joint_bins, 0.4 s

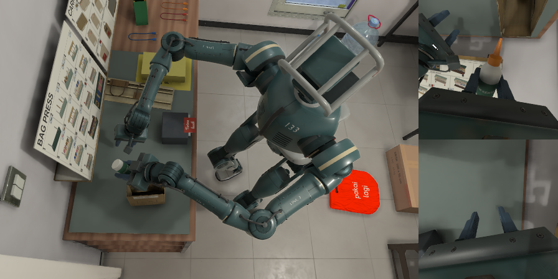R joints 88 41 -98 85 71 -73 -17, 590 -253 105, 32 -12 -94, 85 -39 34, 44. L joints 84 9 -77 70 66 -47 16, 644 -107 255, 56 -58 -59, 73 68 3, 34. Torso joints 384. Base. Camera 654 249 1259, -29 -29 -91, -86 49 12

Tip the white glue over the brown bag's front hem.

128 127 128 128 126 129 130 103 125 157 131 162 89 117 210 68 128 128 128 128
